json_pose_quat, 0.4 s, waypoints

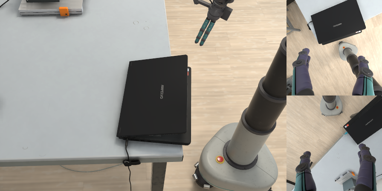R 325 28 474, 0 0 -100, 0 100 0, 83, tips 0 -50 96, 8 49 97, -8 49 97. L 194 302 410, 16 11 -98, 25 -97 -7, 83, tips 0 50 96, 8 -49 97, -8 -49 97. Camera -141 920 990, 42 -45 -79, -73 -69 0
{"right": {"position": [0.325, 0.028, 0.474], "rotation": [0.000, 0.000, 1.000, 0.000], "gripper": 0.083, "thumb": [0.000, -0.050, 0.096], "index": [0.008, 0.049, 0.097], "middle": [-0.008, 0.049, 0.097]}, "left": {"position": [0.194, 0.302, 0.410], "rotation": [0.047, -0.988, -0.122, -0.085], "gripper": 0.083, "thumb": [0.000, 0.050, 0.096], "index": [0.008, -0.049, 0.097], "middle": [-0.008, -0.049, 0.097]}}

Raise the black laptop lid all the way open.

{"left": {"position": [0.171, 0.349, 0.366], "rotation": [0.128, -0.930, -0.279, -0.203]}}
